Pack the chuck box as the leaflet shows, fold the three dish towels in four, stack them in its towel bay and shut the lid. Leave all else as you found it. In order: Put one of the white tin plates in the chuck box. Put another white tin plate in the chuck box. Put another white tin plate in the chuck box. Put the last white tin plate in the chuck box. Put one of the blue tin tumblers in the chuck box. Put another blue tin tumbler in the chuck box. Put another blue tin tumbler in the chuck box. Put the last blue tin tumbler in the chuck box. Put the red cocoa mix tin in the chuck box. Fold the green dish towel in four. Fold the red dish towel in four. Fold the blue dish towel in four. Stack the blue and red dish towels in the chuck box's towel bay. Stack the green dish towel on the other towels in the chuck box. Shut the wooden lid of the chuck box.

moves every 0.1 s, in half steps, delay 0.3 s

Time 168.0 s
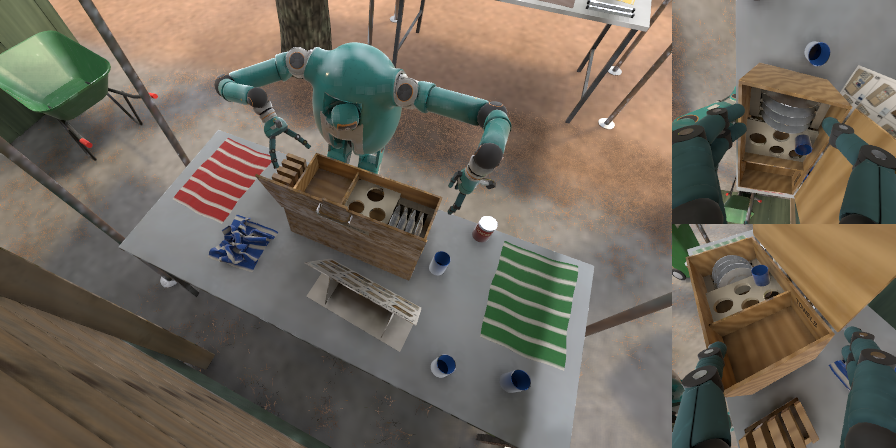C560 R448757472549564441423502437126t500425646i512574647m488574647e376747557 L591748414484598508474504404086t500552646i512449647m488449646e625718474

R408498547498484498500
R408498547499484496500
R409498545499484496500
R409500545496484497500
R408500547496484497500
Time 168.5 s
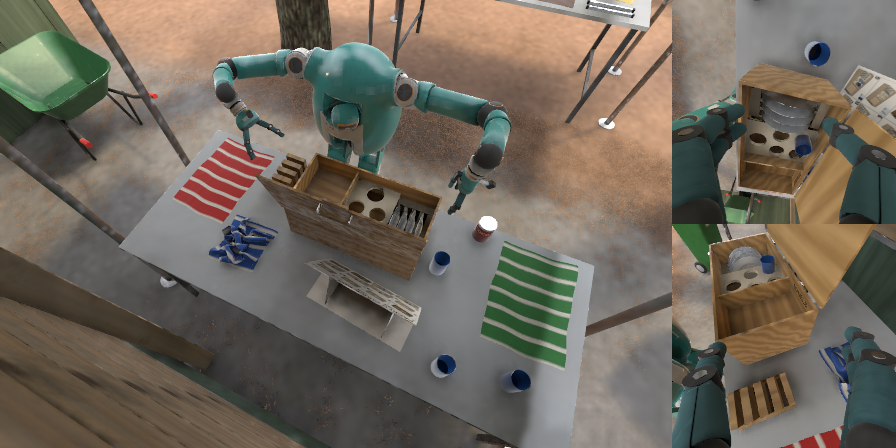C560 R423756484559561447432502426126t500425646i512574647m488574647e375745583 L591748414484598508474504404086t500552646i512449647m488449646e625718474

R408500547498486498500
R409500545498484498500
R411500545498484498500
R409500545498484498500
R408500547498484498500
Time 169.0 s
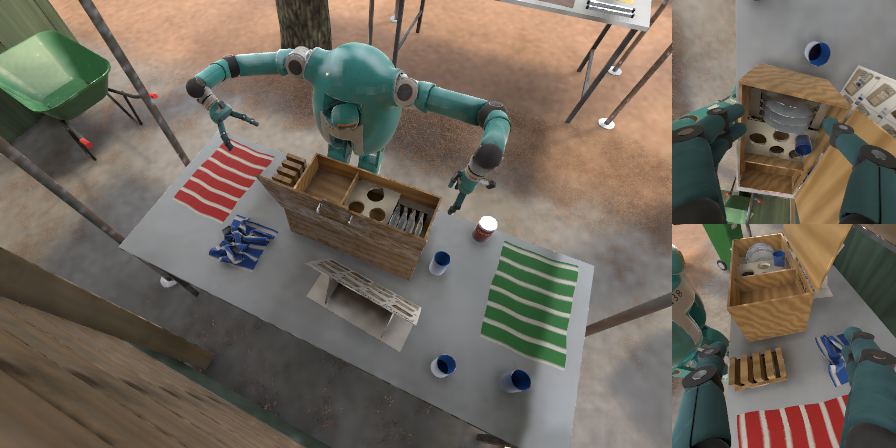C560 R398755497568557453443501418126t500425646i512574647m488574647e376748591 L591748414485598508474504404086t500552646i512449647m488449646e625718474

R409500545499484496500
R415500542499484496500e493480460
R449502525e495480473
hold
R500502500
